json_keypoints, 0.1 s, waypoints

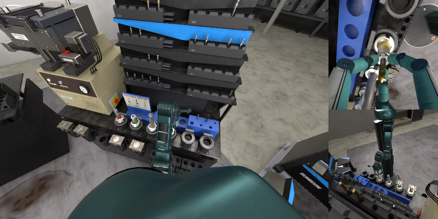R 371 -289 225, 3 -2 -100, -48 88 -3, 21, tips 0 -18 152, 16 9 152, -17 10 152. Base. Head -35 52. Camera 91 -43 835, 50 -35 -79, -57 -82 0
{"arm": {"points": [367.3, -286.2, 345.2, 380.5, -306.9, 226.0, 360.9, -271.2, 224.6], "thumb": [0.0, -18.2, 152.4], "index": [15.7, 9.1, 152.0], "middle": [-17.1, 9.9, 152.0]}, "base": [0.0, 0.0, 0.000], "head": [-0.612, 0.910]}

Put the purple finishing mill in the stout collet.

{"arm": {"points": [367.8, -285.7, 348.3, 381.0, -308.2, 229.2, 360.7, -270.1, 227.6], "thumb": [0.0, -19.1, 152.4], "index": [16.8, 9.8, 152.1], "middle": [-17.4, 9.5, 151.9]}, "head": [-0.609, 0.910]}
